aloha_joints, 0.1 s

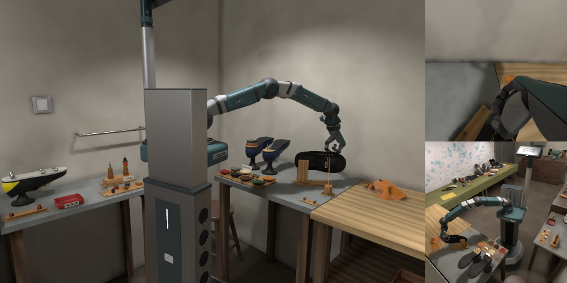R joints 41 62 51 52 23, 602 -434 158, -10 39 -92, 45 -80 -39, 0, tips 18 38 106, 20 50 108, 6 44 63. Torso joints 666. Base. Camera -869 -701 495, 81 55 -19, 56 -83 0
[0.714, 1.077, 0.898, 0.905, 0.396, 0.00, 0.018, 0.038, 0.106, 0.020, 0.050, 0.108, 0.006, 0.044, 0.063, 0.666, 0.000, 0.000, 0.000]

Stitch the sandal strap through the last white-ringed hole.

[0.719, 1.072, 0.908, 0.902, 0.393, 0.00, 0.019, 0.042, 0.104, 0.020, 0.047, 0.106, 0.006, 0.044, 0.063, 0.666, 0.000, 0.000, 0.000]
